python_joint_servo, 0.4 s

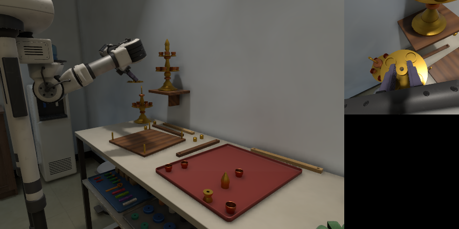R joints 25 113 -80 112 71 -100 -80, 741 213 305, 68 -18 -71, -25 -97 0, 25. Torso joints 601. Base. Camera 58 -953 387, 63 75 -22, 77 -64 -1
arm.servo_j([0.435, 1.967, -1.390, 1.961, 1.234, -1.749, -1.404])
arm.gripper.move(0.025)
torso.move(0.601)
base.move(0.000, 0.000, 0.000)

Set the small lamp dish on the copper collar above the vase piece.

arm.servo_j([0.255, 1.911, -1.464, 1.813, 1.138, -1.640, -1.520])
arm.gripper.move(0.012)
